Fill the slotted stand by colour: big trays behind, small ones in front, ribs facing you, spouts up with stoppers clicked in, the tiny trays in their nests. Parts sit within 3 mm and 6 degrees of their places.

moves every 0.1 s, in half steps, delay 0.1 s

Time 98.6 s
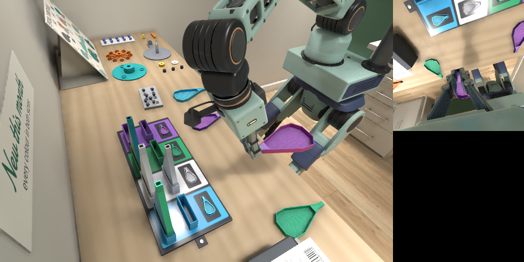C543 R536595338539590518458500591011e556518399

B482526499
B484523499
B486520500
B489516500
B492513500
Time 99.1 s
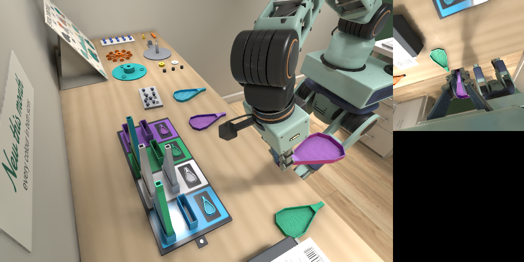C543 R551595330539590517459500591011e570518391

B494509500
B497505500
hold
hold
hold
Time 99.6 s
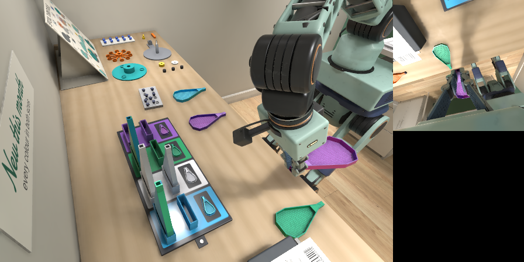C543 R555595327539590518459500591011e575518388

hold
R484496506499500502500
R465492516498498506500
R444486531494498510500
R424482542491500516500
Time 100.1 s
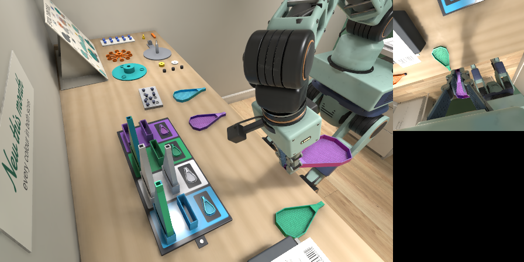C543 R550594330536592516458500591011e573516391

R409480553489500521500
R398480557487500525500
R395478560486498529500
R396478558486498533500
R398476557485498535500
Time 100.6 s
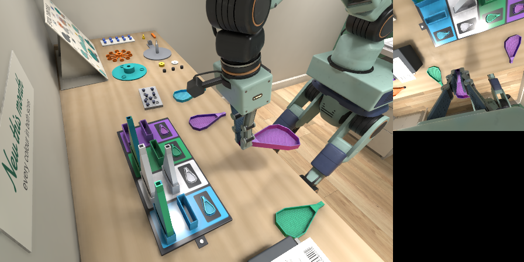C543 R526589343517598506457502590011e572507403

R398476557484498534500
R398478557484500534500e505464565
R396478558484500534500
R398478557484498534500
R396476557484498532500
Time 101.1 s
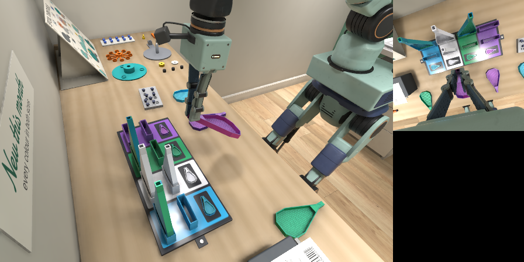C543 R498583358485599491456501590011e573496420

R396476558486500533500
R396478558487500531500
R397478559488498528500
R398482557488498523500
R413488548490500520500
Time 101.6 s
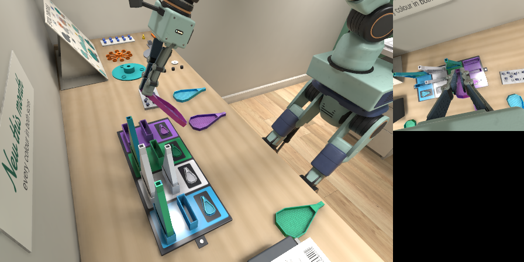C543 R469577374458588478454500589011e572494433

R434498538494500515500
R466510518
R489520506
R499514497499502502500
hold
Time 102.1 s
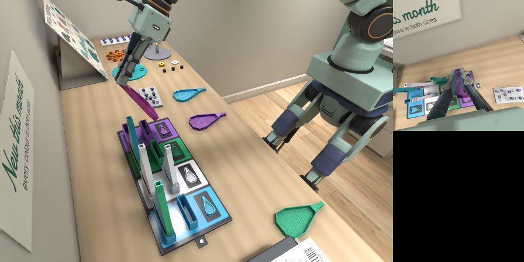C543 R454577383450582474454500589011e567500438

hold
hold
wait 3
R497500501
hold
hold
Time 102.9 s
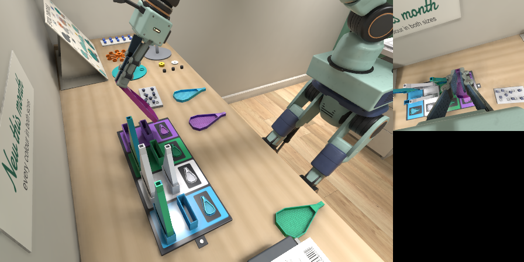C543 R454578382449582474454500589011e567500438

hold
R500498500495500511500
R498496499489500521500
R500494500487500525500
R500494500488500523500
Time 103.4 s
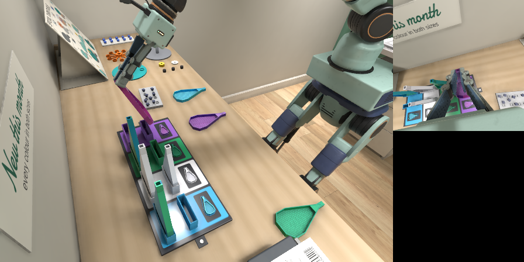C543 R454577382441575470455500589011e569497440

R501498498488498523500
R500500500487500525500
R500504500487500525500
R501506498487500525500
R500506500488500523500
